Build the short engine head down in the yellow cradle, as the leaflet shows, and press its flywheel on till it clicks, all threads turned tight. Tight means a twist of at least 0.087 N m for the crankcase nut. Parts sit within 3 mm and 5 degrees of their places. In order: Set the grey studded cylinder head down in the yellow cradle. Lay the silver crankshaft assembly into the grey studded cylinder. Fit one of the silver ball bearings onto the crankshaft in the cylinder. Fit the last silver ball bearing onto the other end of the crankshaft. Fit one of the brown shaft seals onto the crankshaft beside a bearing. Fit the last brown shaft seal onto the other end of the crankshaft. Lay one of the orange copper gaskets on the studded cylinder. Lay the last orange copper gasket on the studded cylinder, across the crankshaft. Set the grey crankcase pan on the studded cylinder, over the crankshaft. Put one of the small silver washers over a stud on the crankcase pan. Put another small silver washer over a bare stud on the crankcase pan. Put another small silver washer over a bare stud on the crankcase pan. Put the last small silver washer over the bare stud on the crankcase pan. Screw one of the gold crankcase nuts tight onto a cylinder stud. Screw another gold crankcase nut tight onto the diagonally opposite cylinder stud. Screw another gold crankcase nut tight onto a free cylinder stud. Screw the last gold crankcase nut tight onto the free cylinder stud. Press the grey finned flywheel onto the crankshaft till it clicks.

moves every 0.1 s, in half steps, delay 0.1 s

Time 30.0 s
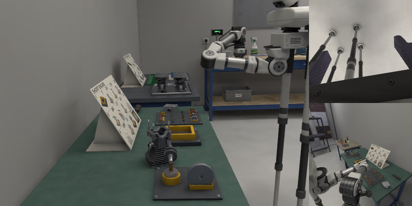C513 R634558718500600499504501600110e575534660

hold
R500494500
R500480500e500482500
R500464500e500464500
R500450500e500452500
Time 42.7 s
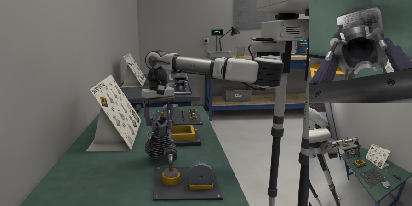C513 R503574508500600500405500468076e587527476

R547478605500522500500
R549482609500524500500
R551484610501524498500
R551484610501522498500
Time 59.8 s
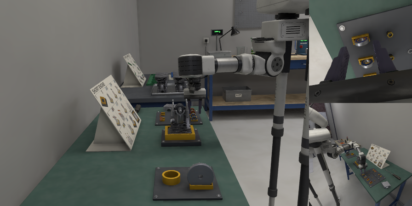C513 R550601618500600500400500504043e534528531

R499508497500498500495
R497516493
R496526492
R496532492
R498528496
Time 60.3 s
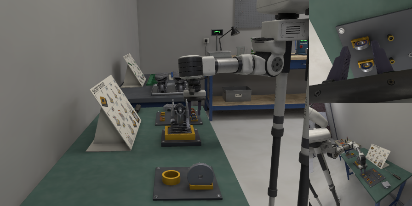C513 R549604617500600500400500504038e534529530

R499520497
R500510500
hold
hold
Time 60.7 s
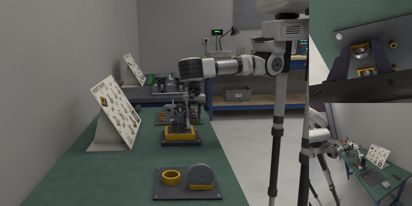C513 R549608617500600500400500504038e534531529

R500500500500500500462
hold
hold
hold
hold
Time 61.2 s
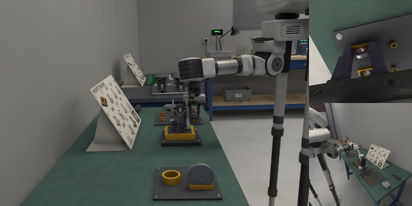C513 R549609617500600500400500504027e534531529

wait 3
R500488500
R499472497
R496448485
R490428469
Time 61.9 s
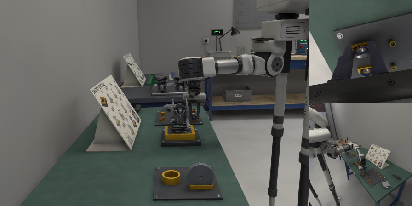C513 R549605616500600500400500504027e535528528

R483420447
R478422429e543462423
R475424420
R474424417498500499500
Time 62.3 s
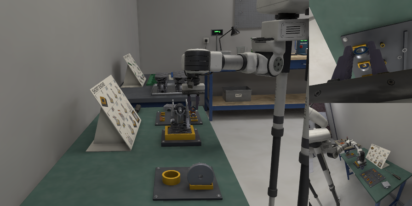C513 R546591607499600501400499504027e540522517

R474422417
R474422417
R474424417
R473426416
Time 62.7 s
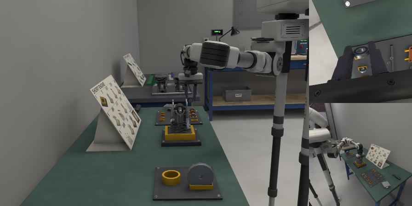C513 R541575590500600501400500504027e553515501

R471434412
R470446406
R468468398
R467488393
